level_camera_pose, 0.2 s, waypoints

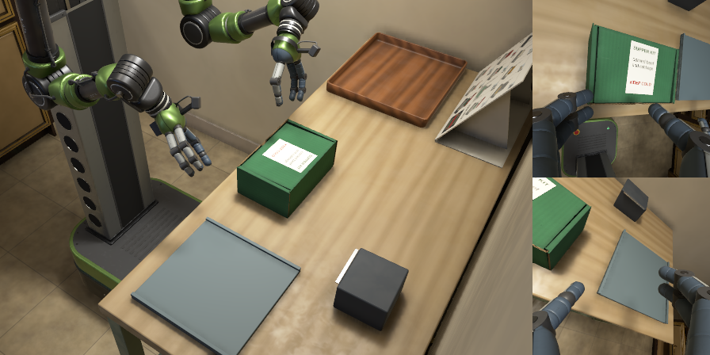R -127 806 851, 57 62 -54, -15 -57 -81, 90, tips 0 -54 145, 12 53 146, -12 53 146. L 75 788 1079, 6 88 -47, -54 -37 -76, 67, tips 0 42 145, 12 -42 146, -12 -41 146. Base. Camera 1830, 2 70 71, 100 -3 0
R468701463557562446485443419090t500500500i500500500m500500500 L519697520506588453446463424067t500500500i500500500m500500500 B500500500

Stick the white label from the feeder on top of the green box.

R468702463557562446485443419090t500501500 L522693532520587454445471421067
